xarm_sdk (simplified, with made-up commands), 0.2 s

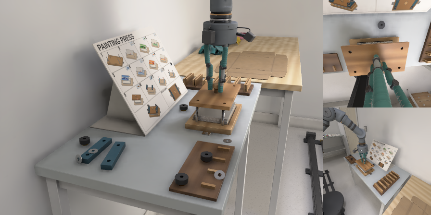R 562 -207 111, 0 0 -100, 63 -77 0, 28. Base. Camera 386 721 416, 34 -86 -37, -93 -36 -2
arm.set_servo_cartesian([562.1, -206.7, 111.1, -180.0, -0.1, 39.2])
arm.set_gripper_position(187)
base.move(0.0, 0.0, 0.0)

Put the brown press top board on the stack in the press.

arm.set_servo_cartesian([562.4, -205.8, 111.1, -180.0, -0.1, 39.2])
arm.set_gripper_position(121)
base.move(0.0, -0.3, 0.0)
